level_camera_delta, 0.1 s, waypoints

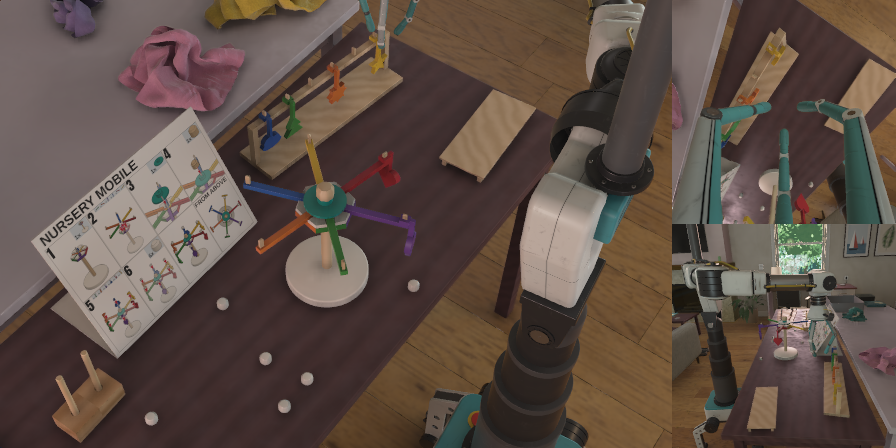R 89 1339 1527, -3 100 2, 78 3 -63, 47, tips 0 -30 200, 26 15 199, -26 15 200. Base. Camera 1574, -1 79 61, 100 1 0

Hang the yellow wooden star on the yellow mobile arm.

R495516568502502501500t500501499i501500500m500500500 B500500500
